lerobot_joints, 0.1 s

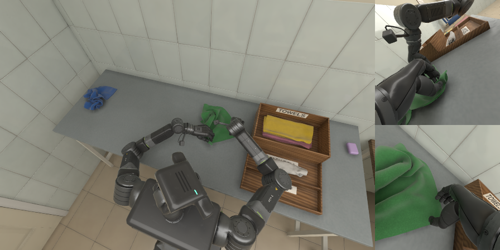R joints 69 27 -62 92 36 -83 54, 590 -102 39, 1 0 -100, 100 1 1, 51, tips 15 14 124, 21 80 125, 4 80 125, -12 80 122, -28 82 110. L joints 48 34 -46 104 80 -53 -27, 474 12 37, 12 -39 -91, -28 87 -41, 2, tips 17 -42 122, 21 -60 125, 4 -57 124, -13 -54 122, -28 -56 109. Torso joints 254. Base. Camera -18 -115 1010, 48 25 -84, 35 -93 -7
{"right_j1.pos": 68.5, "right_j2.pos": 26.7, "right_j3.pos": -61.9, "right_j4.pos": 92.5, "right_j5.pos": 36.1, "right_j6.pos": -83.5, "right_j7.pos": 54.0, "right_grip.pos": 53, "right_thumb_x.pos": 15.3, "right_thumb_y.pos": 13.8, "right_thumb_z.pos": 123.9, "right_index_x.pos": 21.4, "right_index_y.pos": 79.8, "right_index_z.pos": 125.2, "right_middle_x.pos": 3.8, "right_middle_y.pos": 80.2, "right_middle_z.pos": 125.2, "right_ring_x.pos": -12.4, "right_ring_y.pos": 80.4, "right_ring_z.pos": 121.8, "right_little_x.pos": -28.0, "right_little_y.pos": 82.4, "right_little_z.pos": 109.5, "left_j1.pos": 47.5, "left_j2.pos": 33.8, "left_j3.pos": -46.5, "left_j4.pos": 104.2, "left_j5.pos": 80.1, "left_j6.pos": -52.6, "left_j7.pos": -27.0, "left_grip.pos": 2, "left_thumb_x.pos": 17.3, "left_thumb_y.pos": -41.9, "left_thumb_z.pos": 122.0, "left_index_x.pos": 20.5, "left_index_y.pos": -59.8, "left_index_z.pos": 125.4, "left_middle_x.pos": 3.7, "left_middle_y.pos": -57.2, "left_middle_z.pos": 123.5, "left_ring_x.pos": -12.6, "left_ring_y.pos": -54.0, "left_ring_z.pos": 122.0, "left_little_x.pos": -28.0, "left_little_y.pos": -56.3, "left_little_z.pos": 109.3, "t1.pos": 254.2, "forward.pos": 0.0, "left.pos": 0.0, "turn_left.pos": 0.0}

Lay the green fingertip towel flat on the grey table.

{"right_j1.pos": 67.6, "right_j2.pos": 26.7, "right_j3.pos": -62.3, "right_j4.pos": 92.3, "right_j5.pos": 35.2, "right_j6.pos": -82.5, "right_j7.pos": 54.3, "right_grip.pos": 54, "right_thumb_x.pos": 15.0, "right_thumb_y.pos": 13.9, "right_thumb_z.pos": 123.9, "right_index_x.pos": 21.4, "right_index_y.pos": 80.0, "right_index_z.pos": 125.3, "right_middle_x.pos": 3.8, "right_middle_y.pos": 80.0, "right_middle_z.pos": 125.2, "right_ring_x.pos": -12.4, "right_ring_y.pos": 79.8, "right_ring_z.pos": 121.9, "right_little_x.pos": -27.9, "right_little_y.pos": 81.7, "right_little_z.pos": 109.5, "left_j1.pos": 47.5, "left_j2.pos": 33.8, "left_j3.pos": -46.5, "left_j4.pos": 104.2, "left_j5.pos": 80.1, "left_j6.pos": -52.6, "left_j7.pos": -27.0, "left_grip.pos": 0, "left_thumb_x.pos": 16.8, "left_thumb_y.pos": -51.7, "left_thumb_z.pos": 118.2, "left_index_x.pos": 20.2, "left_index_y.pos": -50.0, "left_index_z.pos": 122.0, "left_middle_x.pos": 3.9, "left_middle_y.pos": -56.4, "left_middle_z.pos": 123.2, "left_ring_x.pos": -12.6, "left_ring_y.pos": -54.4, "left_ring_z.pos": 122.0, "left_little_x.pos": -28.0, "left_little_y.pos": -56.7, "left_little_z.pos": 109.3, "t1.pos": 254.2, "forward.pos": 0.0, "left.pos": -0.2, "turn_left.pos": 0.0}
